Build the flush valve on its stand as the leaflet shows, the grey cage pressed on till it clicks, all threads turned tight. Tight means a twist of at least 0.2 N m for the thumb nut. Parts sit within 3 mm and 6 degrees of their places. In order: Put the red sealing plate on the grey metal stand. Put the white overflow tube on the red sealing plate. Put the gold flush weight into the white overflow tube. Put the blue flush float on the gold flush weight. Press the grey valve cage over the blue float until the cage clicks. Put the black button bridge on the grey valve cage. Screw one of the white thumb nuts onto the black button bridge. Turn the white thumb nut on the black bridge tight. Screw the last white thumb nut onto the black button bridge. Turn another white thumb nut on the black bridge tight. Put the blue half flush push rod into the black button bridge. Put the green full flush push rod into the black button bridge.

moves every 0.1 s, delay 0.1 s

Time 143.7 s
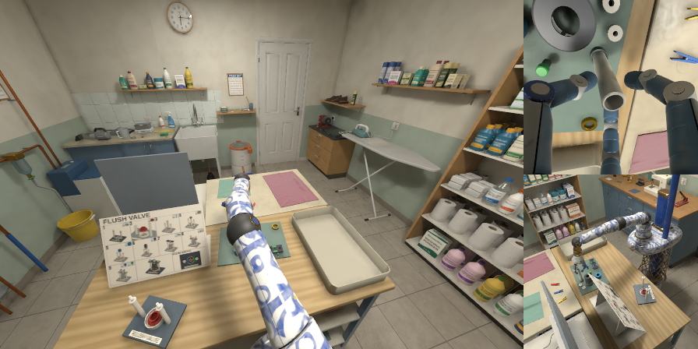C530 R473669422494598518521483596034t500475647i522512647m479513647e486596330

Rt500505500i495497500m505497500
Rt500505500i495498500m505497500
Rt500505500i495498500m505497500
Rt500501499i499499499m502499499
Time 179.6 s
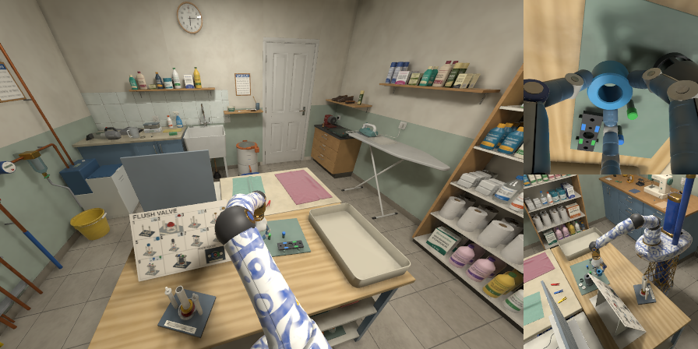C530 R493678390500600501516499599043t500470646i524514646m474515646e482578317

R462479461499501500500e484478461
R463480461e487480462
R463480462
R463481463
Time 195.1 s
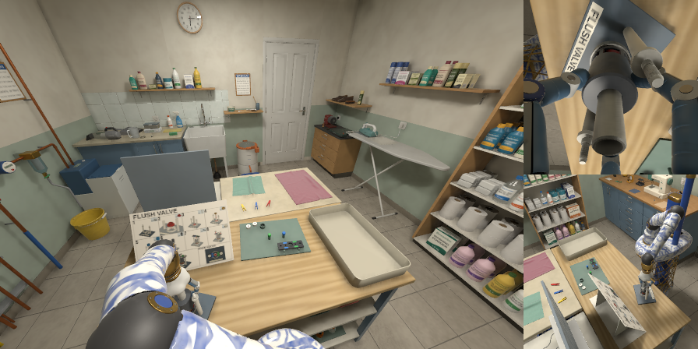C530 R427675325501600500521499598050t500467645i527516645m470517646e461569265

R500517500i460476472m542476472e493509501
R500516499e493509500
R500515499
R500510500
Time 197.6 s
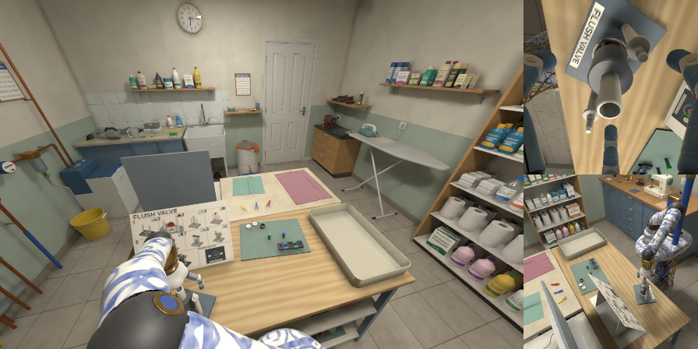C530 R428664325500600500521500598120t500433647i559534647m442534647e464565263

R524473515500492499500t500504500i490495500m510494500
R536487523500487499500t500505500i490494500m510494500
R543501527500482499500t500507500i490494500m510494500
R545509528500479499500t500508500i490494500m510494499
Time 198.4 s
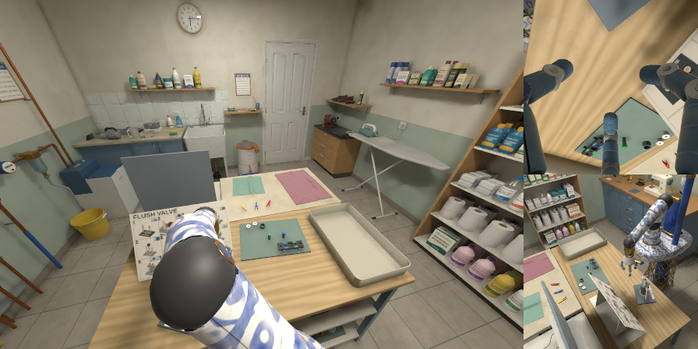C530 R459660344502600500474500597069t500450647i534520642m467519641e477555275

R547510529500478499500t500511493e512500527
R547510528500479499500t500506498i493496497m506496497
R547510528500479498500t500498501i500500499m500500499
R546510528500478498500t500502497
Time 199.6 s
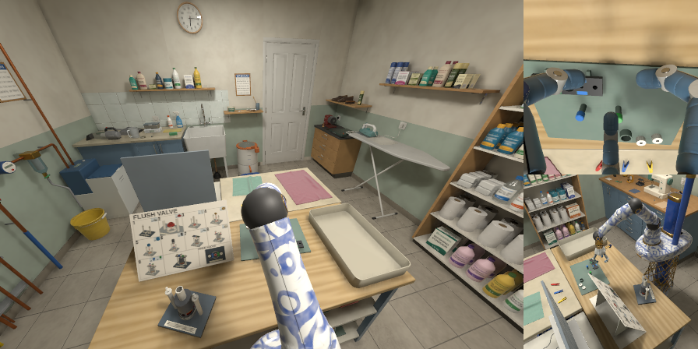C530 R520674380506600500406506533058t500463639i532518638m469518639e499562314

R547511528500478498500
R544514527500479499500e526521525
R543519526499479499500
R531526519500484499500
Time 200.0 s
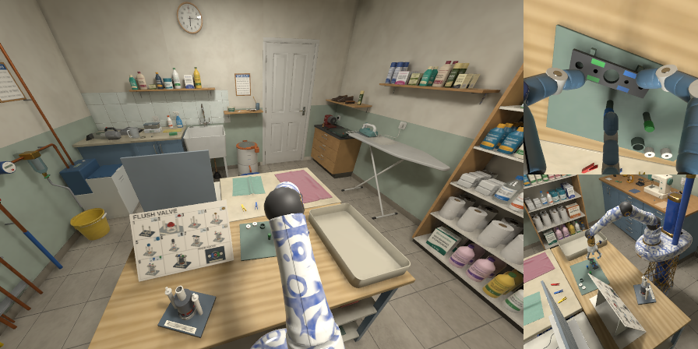C530 R540680392508600500400508501058t500463639i532518638m469518639e511570326

R517530511501492499500
R506523504501497500500
R501510501
hold
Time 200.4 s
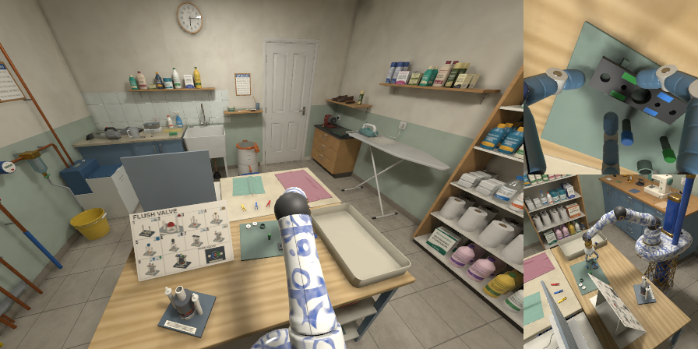C530 R547690396508600500401508489058t500463639i532518638m469518639e518580333

hold
hold
hold
R500505499500499500500
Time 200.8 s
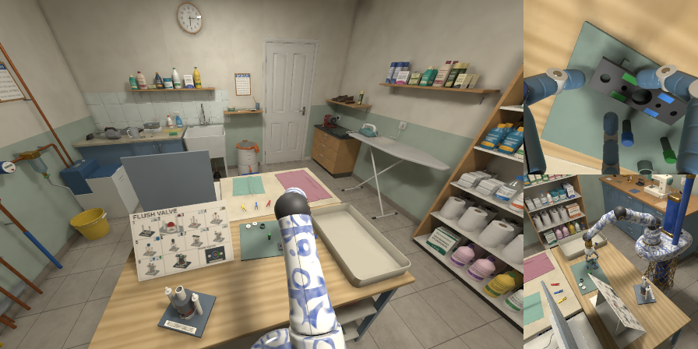C530 R547690396508600501401508489058t500463639i532518638m469518639e518580333

R499511498
R500513498500499500500
R500512499
R500507500500499500500
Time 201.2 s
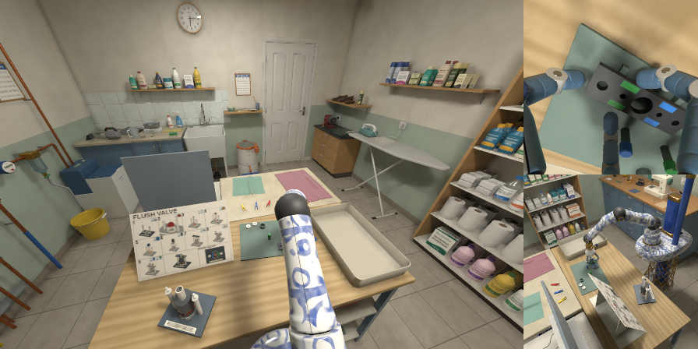C530 R547695395508600501401508488058t500463639i532518638m469518639e519581334

hold
hold
hold
R500501500t500504496i495497494m504498494
R500502500t500512494i490494494m509495494
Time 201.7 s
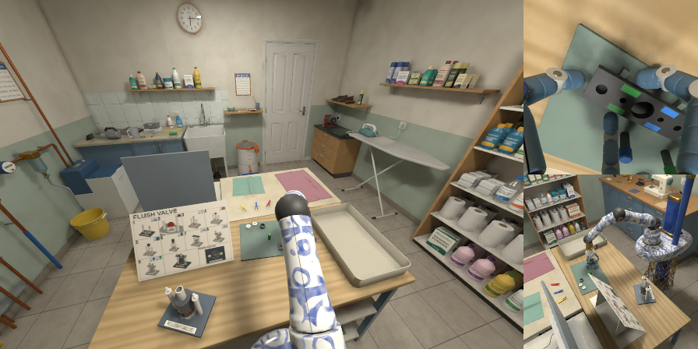C530 R546696395508600501401508487057t500463638i532518638m469518639e519582335

R500503500i490494496m509494495
R500503500i491495498m509495498
R500503500t500495502i499500498m501500498
R500504500t500497502i496499496m504499497
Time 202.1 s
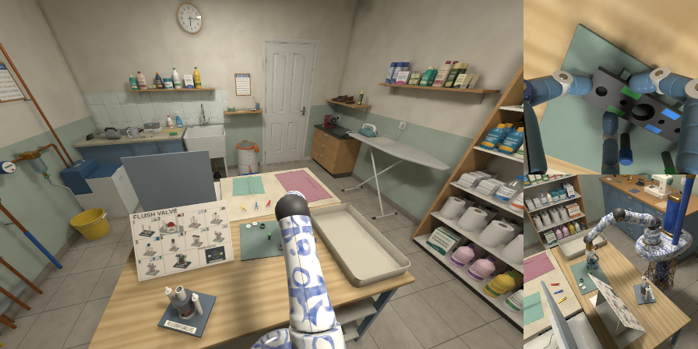C530 R547697396508600501401508487043t500471634i526514634m474514634e519583336

Rt500499501i495499496
Rt500503499i496499498
R501498499t500503499
R500492499
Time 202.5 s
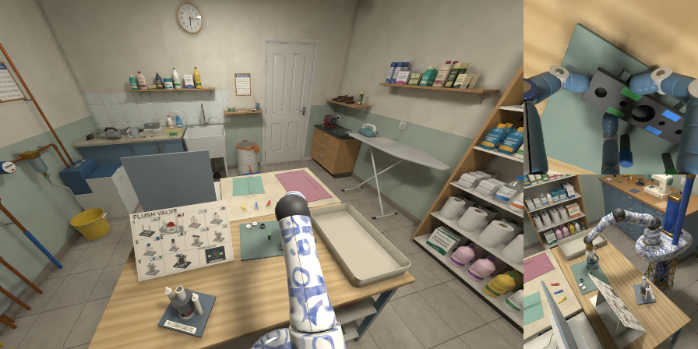C530 R546697395508600501401508487045t500468635i526514632m474515632e519583336

R496478497
R489467493500501500500
R477467485500503500500e481474480
R467474478500504500500e475474477
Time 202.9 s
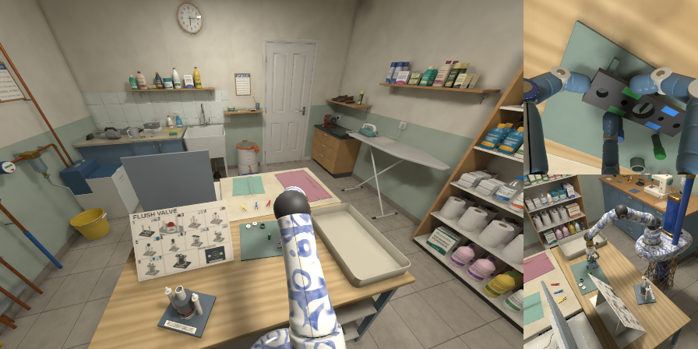C530 R543687393508600501401508488044t500470635i526514632m474515632e517577332

R460480474499504500500e475475475
R457483472499504501500e477478475
R456485472499503501500i496499499
R456486472499504501500
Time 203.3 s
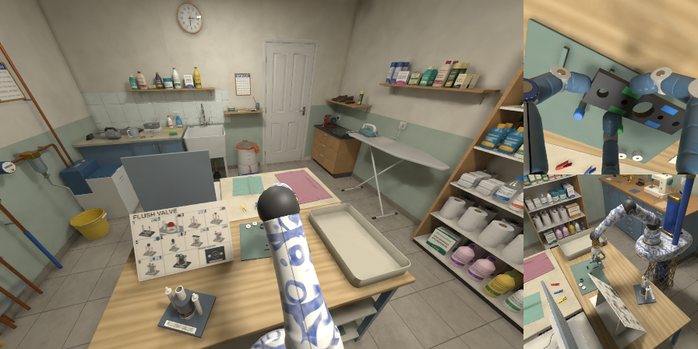C530 R526679382507600501400507495044t500470635i526514632m474515632e507566321

R457486472499504501500
R457486472499504501500
R457485472499504500500
R456485472499504500500e483488471
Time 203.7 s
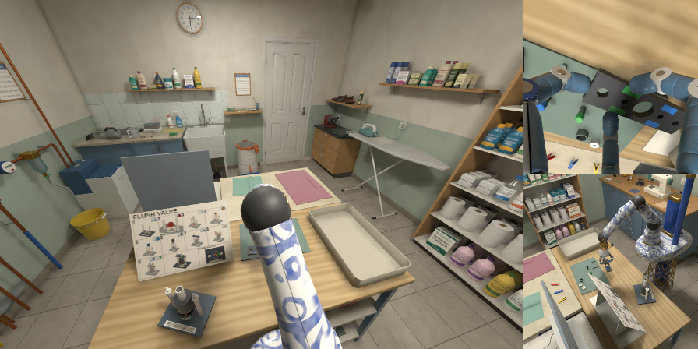C530 R507673370506600501400506500044t500470635i526514632m474515632e500558309

R456486472499504501500e485489472
R457486472499504501500e489490473
R458486473499503501500m503499499e492491474
R457485473500504501500t500501499e493492475
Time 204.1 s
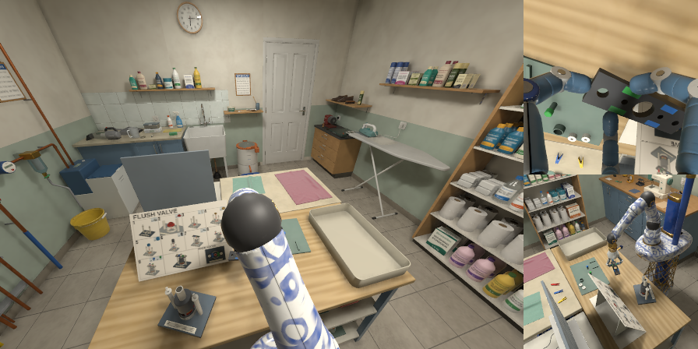C530 R489666358506600500400506506044t500470635i526514632m474515632e494553297

R458485472500504501500e494493477
R458486472499504501500
R457486472499504501500m504499499
R457485472499504501500
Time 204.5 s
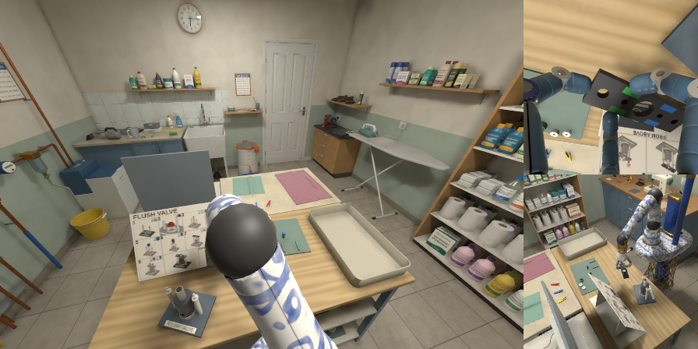C530 R470660347505600500401505512044t500470634i526514632m474515633e491550286

R457485472500503501500
R458486473500503501500
R458487473499504501500
R459489474499504501500e489503486
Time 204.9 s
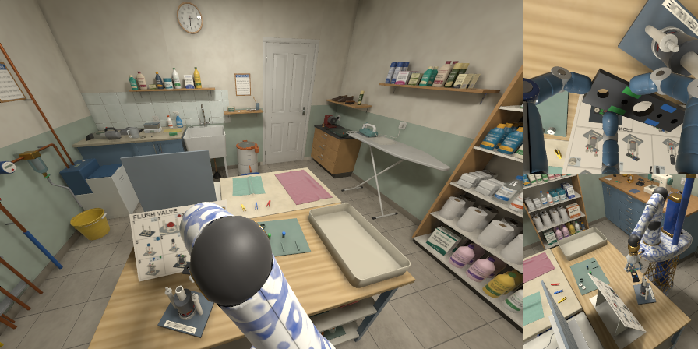C530 R451654335504600500402504518044t500470634i526514632m474515633e489549278

R469501480e486506490
R481514487
R491513495
Ri496500499
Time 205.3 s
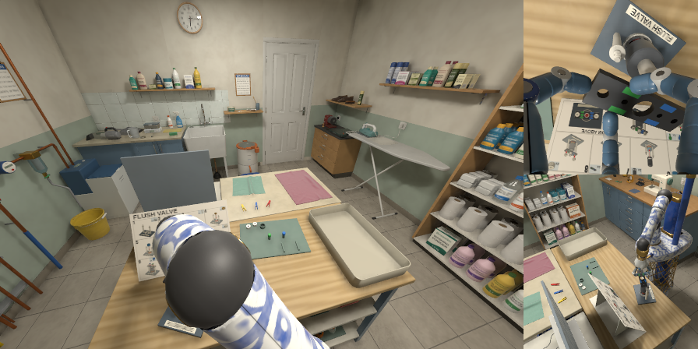C530 R440656327504600500402504520044t500470634i526514632m474515633e483551274

hold
hold
R499501491501500505500i496499499
R497502483502500509500
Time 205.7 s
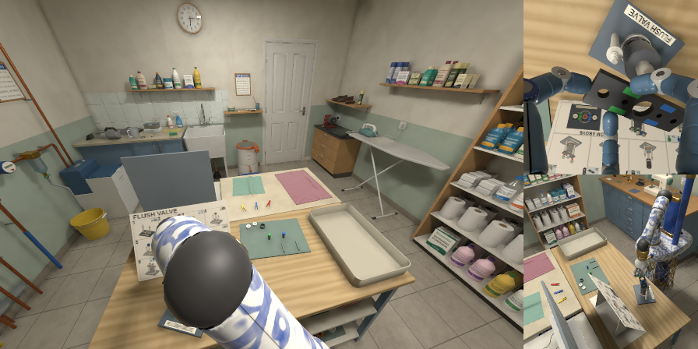C530 R440656327503600500402503520044t500470634i526515633m474515633e483551274

R498504485502500509500
R499508492502500506500
R499510498501500504500
R500510499
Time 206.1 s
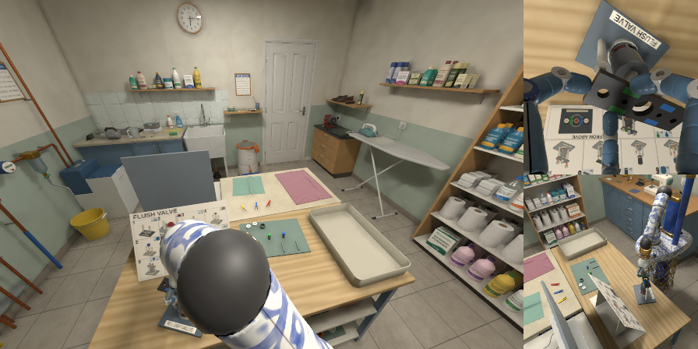C530 R438659322492600503402492520044t500470634i526515633m474515633e488548272

R501511500
R500511500
R500511500
R500511500m504500498
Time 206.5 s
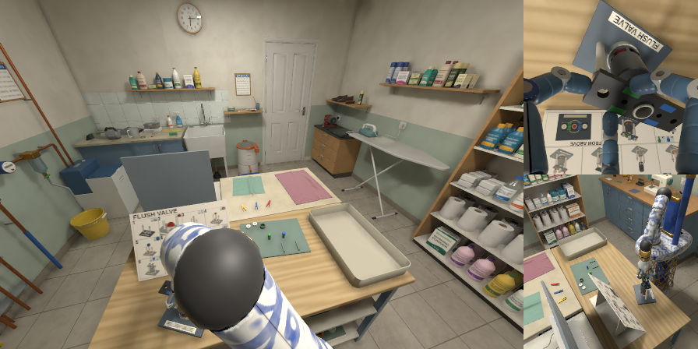C530 R438664322491600503403491520044t500470634i526514633m474515633e486549273

R500511500
R500510500
R500506500
hold
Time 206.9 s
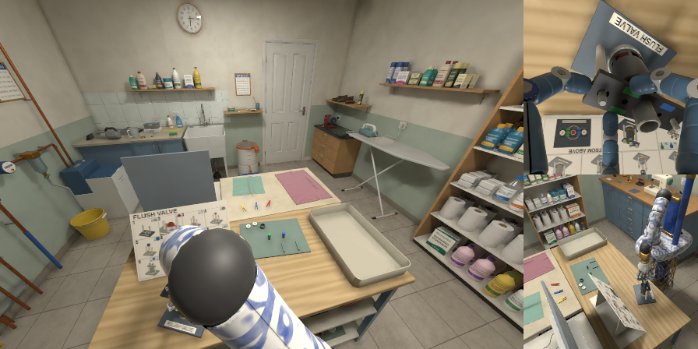C530 R438669322491600503403491520044t500470634i526514633m474515633e484551275

hold
Rm504500499
Rt500494505i501502504m499502504
Rt500480512i516511514m484511514
Rt500462513i530518515m470518515
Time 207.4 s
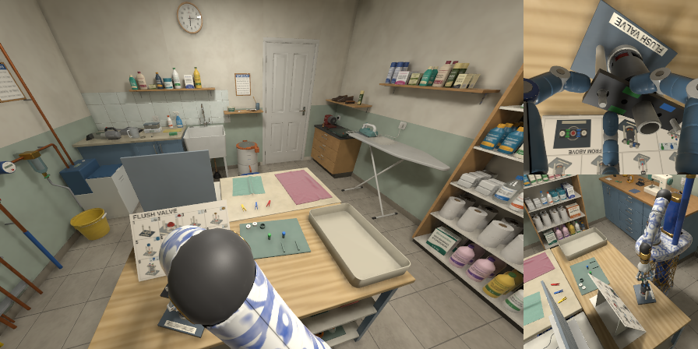C530 R438669322491600503403490520048t500467637i527515635m473516635e484551275

Rt500457507i537521509m463520509
Rm474514502
Rt500485498m487507499
Ri508505498m492505498
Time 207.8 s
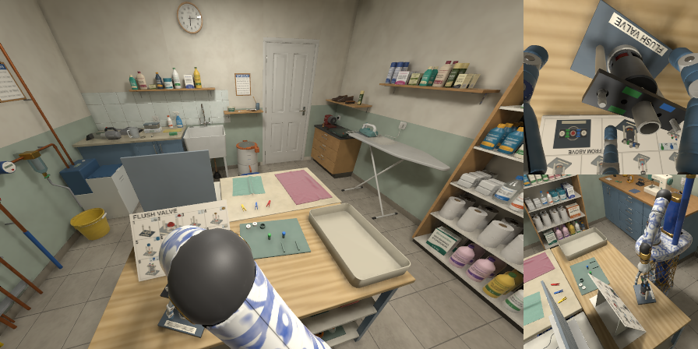C530 R438669322491600503403490520137t500421648i565537648m435538648e484551275

Rt500498499
hold
R500497500t500509500i496498500m504497500
R500490500t500513500i491494500m510494500
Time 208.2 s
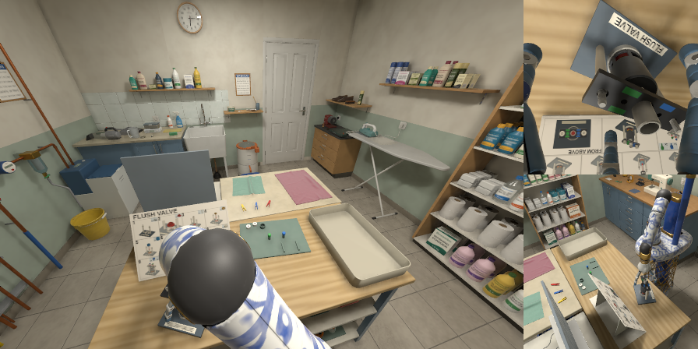C530 R438669322491600503403490520142t500419647i570541647m430541647e484551275

R501482500t500512500i491494500m510494500
R501476500t500508499i492495499m509495499
R500468500t500505499i491495499m509495499
R500456501t500504500i491495500m509495500
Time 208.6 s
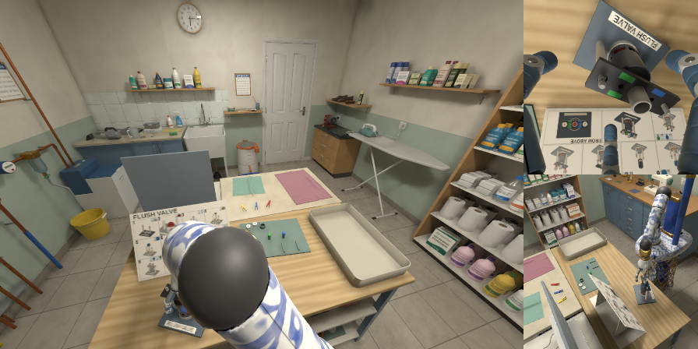C530 R438660322491600503403490520117t500434647i558534647m442533647e488548273

R501447500500500499500t500505500i490494500m510494500e523488488
R501444500t500507500i490494500m511494500
R500444500t500508500i490494500m510494500
R501443501t500508500i490494500m510494500
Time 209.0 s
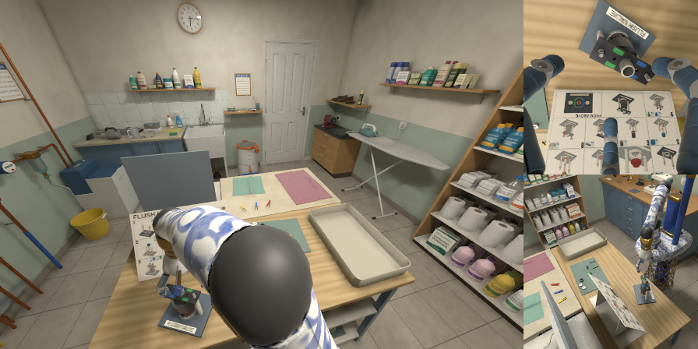C530 R438638322491600503403490520094t500441646i546527647m455526647e498543269

R501443501t500508500i490494500m510494500
R500444500500501499500t500508500i490494500m510494500
R500444500t500508500i489494500m511494500
R501444500t500511500i489494500m511494500
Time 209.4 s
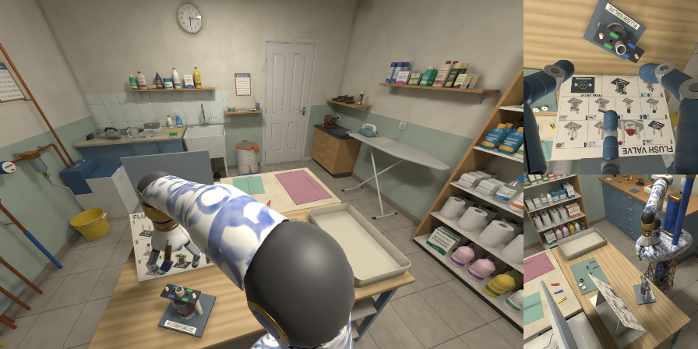C530 R438613322491600503403491521069t500451647i535520647m466519647e506541268

R501444500t500512500i489494500m510495500
R500445500t500512500i495497500m505497500
R500445501500499500500t500512500i496498500m503498500
R501444503500497500500t500501500i497498499m502498499
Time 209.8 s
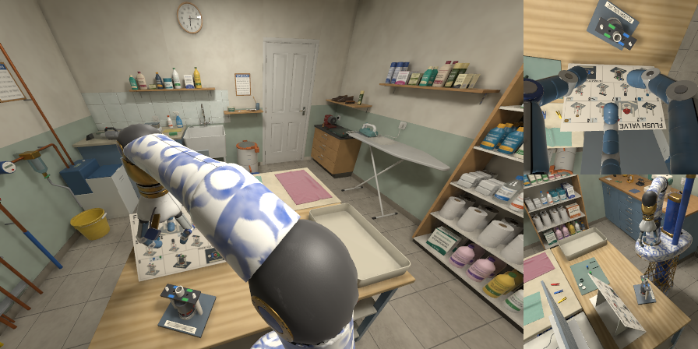C530 R439589322491600503403491521044t500466647i524514647m476514647e507540268

R504451512501493499500t500503499i492496498m507496498e476508510
R509466527502488498500t500504500i499500500m501500500
R513486538502484498500t500505500
R516509544502482499500t500504501m497502501
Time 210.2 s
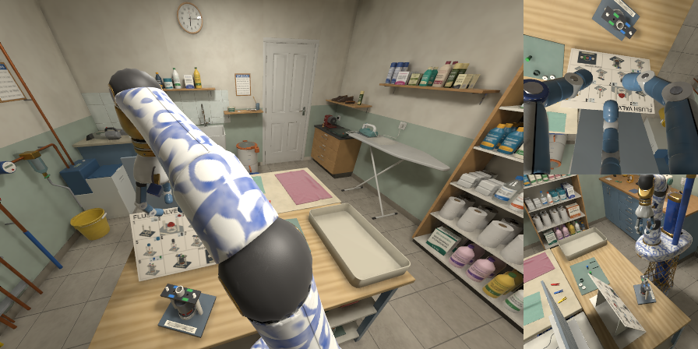C530 R441571330492600504401491508034t500471646i520512646m480512646e499543273

R516526544502482499500t500502500i502501500
R516534543503482498500
R515536542503483498500
R515536542503483498500
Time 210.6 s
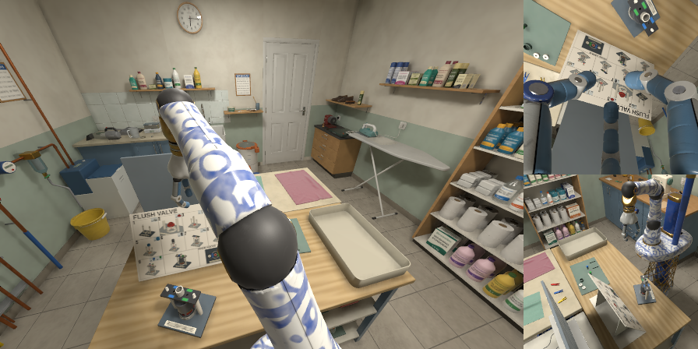C530 R449582348493600504402494481036t500474647i522513646m478513647e497546281

R515535542504482499500
R515535542504482499500
R516536541503483498500
R515536541503483498500
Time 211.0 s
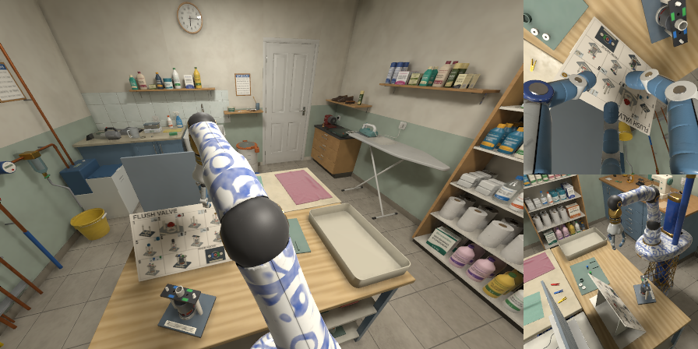C530 R455597366493600506410496456036t500474646i522513646m478513647e495549289

R515536542503483498500
R516536542503482498500e494517527
R516536542503482498500e495519528
R516536542504483499500e497521530
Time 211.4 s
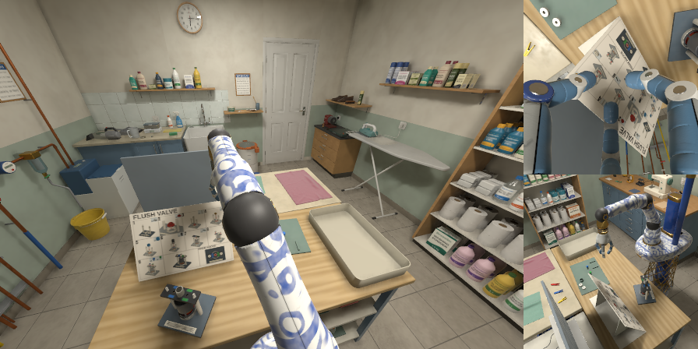C530 R462612384494600507425501434036t500474646i522513646m478513647e493555300

R516536542504483499500e501524532
R515536542503483498500e504528534
R515537543503482498500e505531536
R516537542503482498500
